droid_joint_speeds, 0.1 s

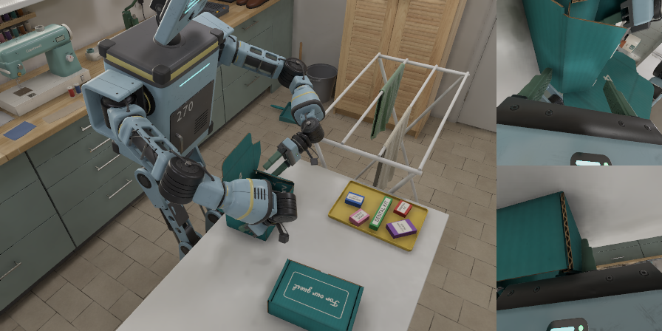R joints 95 27 -115 68 -59 95 35, 407 -221 28, -67 -1 -75, 1 -100 1, 9. L joints 79 30 -88 85 -45 58 16, 398 -11 96, -41 -79 -45, 0 -49 87, 90. Torso joints 498. Base. Camera 841 -916 998, -38 65 -66, 88 48 -4

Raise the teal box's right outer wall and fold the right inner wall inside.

[0.00, 0.00, 0.00, 0.00, 0.00, 0.00, 0.00, 1.00, 0.00, 0.00, 0.00, 0.00, 0.00, 0.00, 0.00, 0.18, 0.000, 0.000, 0.000, 0.00]
